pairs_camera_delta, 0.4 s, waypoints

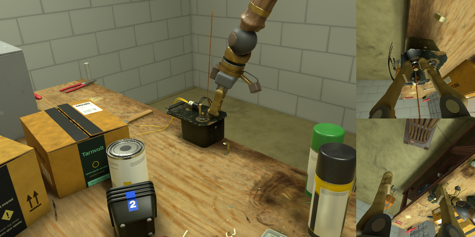R 373 -375 968, 6 90 42, -37 41 -83, 100. L 107 -29 929, -27 81 53, -39 41 -83, 15. Camera 468, -6 -91 -42

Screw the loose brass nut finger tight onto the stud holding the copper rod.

R: position x=+0 y=+0 z=-1 rotation rx=+0.0 ry=-0.1 rz=+0.1 | L: position x=-2 y=-1 z=-1 rotation rx=-0.5 ry=-7.0 rz=-2.8 grip=-7
